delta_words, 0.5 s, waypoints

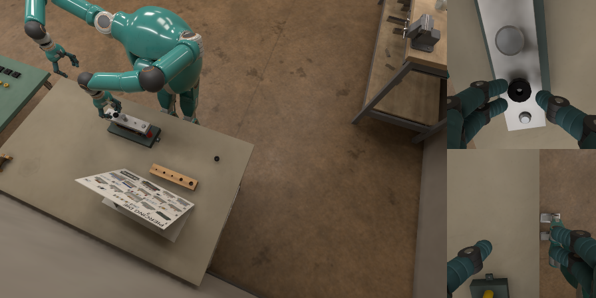R -824 915 861, 0 100 0, 37 0 93, 62, tips 0 -40 145, 12 39 147, -12 39 147. L -577 972 629, -1 100 -1, -56 -2 -83, 29, tips 0 24 145, 12 -22 146, -12 -22 147. Base. Camera 1983, -2 92 40, 100 2 0

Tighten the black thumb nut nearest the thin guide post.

R right 0 open 1t500500500i500500500m500500500 L right 1 down 1 tipaway 1 ccw 67 open 1t500500500i500500500m500501500 B500500500
